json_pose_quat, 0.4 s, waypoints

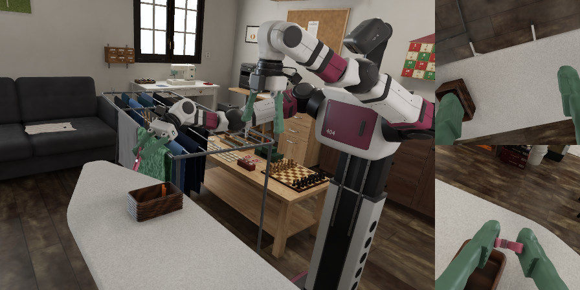R 734 -290 1073, 84 22 -50, 24 -97 -3, 18. L 527 -14 1218, 0 0 -100, 0 100 0, 100. Camera 1081 482 1413, -60 -72 -34, -79 61 8
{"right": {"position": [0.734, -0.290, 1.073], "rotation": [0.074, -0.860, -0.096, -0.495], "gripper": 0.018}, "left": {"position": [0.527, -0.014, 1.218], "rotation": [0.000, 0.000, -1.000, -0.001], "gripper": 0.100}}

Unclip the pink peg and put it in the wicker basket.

{"right": {"position": [0.710, -0.263, 1.022], "rotation": [0.042, -0.930, -0.106, -0.351], "gripper": 0.000}, "left": {"rotation": [0.000, 0.000, -1.000, 0.000]}}
